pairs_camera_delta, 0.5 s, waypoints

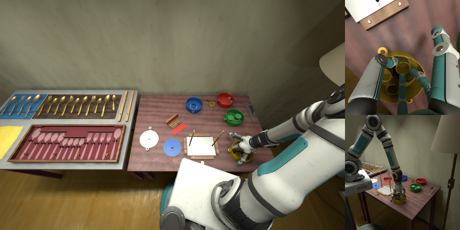R 419 209 825, -12 39 91, 98 -9 16, 31, tips 0 -23 147, 94 -30 143, 15 20 147, -14 19 147, -95 -31 142. Base. Camera 847, 0 -54 -84

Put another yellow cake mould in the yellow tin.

position x=+0 y=+1 z=+1 grip=+2 thumb thumb_x=+0 thumb_y=-1 thumb_z=+0 index index_x=+0 index_y=+0 index_z=+0 middle middle_x=+1 middle_y=+1 middle_z=+0 ring ring_x=+0 ring_y=+1 ring_z=+0 little little_x=+0 little_y=+0 little_z=+0 | base forward=+0 left=+0 turn_left=+0.0
